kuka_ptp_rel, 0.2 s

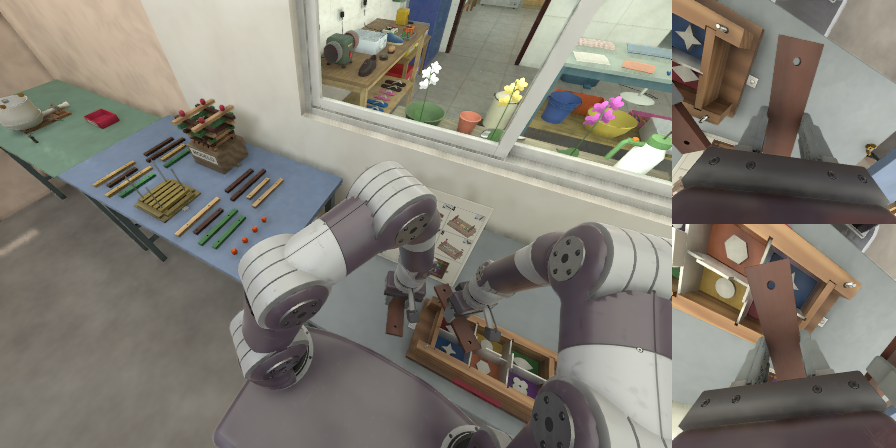R joints -8 18 41 102 2 18 -34, 384 -141 127, 1 1 -100, -65 76 0, 43. L joints -32 19 39 103 -2 20 50, 341 17 131, 0 1 -100, -27 96 1, 43. Torso joints 828. Base. Camera 9 35 839, 55 30 -78, 47 -88 0

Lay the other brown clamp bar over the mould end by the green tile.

R: PTP_REL {A1 8.52, A2 -2.20, A3 0.31, A4 2.21, A5 2.01, A6 -0.60, A7 -3.94}
R: GRIP(33.1)
L: PTP_REL {A1 -5.59, A2 4.39, A3 -2.79, A4 -6.06, A5 0.35, A6 4.46, A7 -0.87}
L: GRIP(33.0)
